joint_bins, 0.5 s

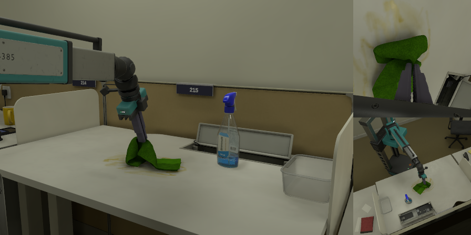R joints 35 85 164 0 -60 89, 699 -458 90, 34 -25 -91, 75 -51 42, 5. Torso joints 618. Camera -429 -334 372, 96 -21 -18, -21 -98 0

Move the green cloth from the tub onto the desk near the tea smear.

110 116 129 128 141 146 0 128
